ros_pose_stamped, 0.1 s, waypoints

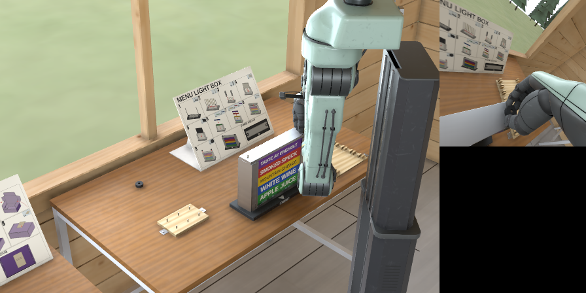R 87 -523 242, 1 1 -100, 0 -100 -1, 19, tips 18 36 148, 31 73 149, 9 76 150, -13 52 67. Base. Camera 301 1439 1344, 3 -85 -52, -100 -3 -1
pose: {position: {x: 0.0875, y: -0.5234, z: 0.2416}, orientation: {x: -1.000, y: 0.000, z: -0.004, w: 0.003}}
gripper: {position: 0.0189}
thumb: {thumb_x: 0.0184, thumb_y: 0.0363, thumb_z: 0.1482}
index: {index_x: 0.0312, index_y: 0.0727, index_z: 0.1494}
middle: {middle_x: 0.0089, middle_y: 0.0758, middle_z: 0.1495}
ring: {ring_x: -0.0134, ring_y: 0.0517, ring_z: 0.0674}
base: {forward: 0.0000, left: 0.0000, turn_left: 0.000}

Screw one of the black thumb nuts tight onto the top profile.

pose: {position: {x: 0.0864, y: -0.5238, z: 0.2418}, orientation: {x: -0.995, y: 0.100, z: 0.000, w: 0.002}}
gripper: {position: 0.0028}
thumb: {thumb_x: 0.0256, thumb_y: 0.0690, thumb_z: 0.1353}
index: {index_x: 0.0284, index_y: 0.0590, index_z: 0.1444}
middle: {middle_x: 0.0075, middle_y: 0.0588, middle_z: 0.1424}
ring: {ring_x: -0.0134, ring_y: 0.0508, ring_z: 0.0674}
base: {forward: -0.0001, left: 0.0000, turn_left: 0.000}
